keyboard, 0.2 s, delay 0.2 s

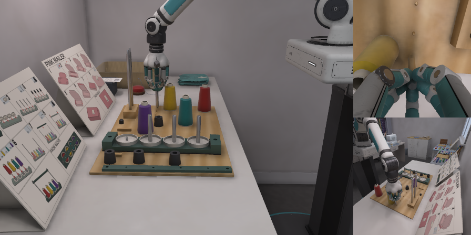R -81 368 1352, 0 100 0, -64 0 77, 8, tips 0 -12 147, 12 -4 146, 7 10 148, -7 10 147, -11 -4 147. Base. Camera 471, 0 35 94, 100 -1 0

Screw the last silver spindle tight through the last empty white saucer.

> a7 r22 s37 q15 x8 index -1 0 0 middle -1 -1 0 ring 1 -1 -1 little 1 0 -1
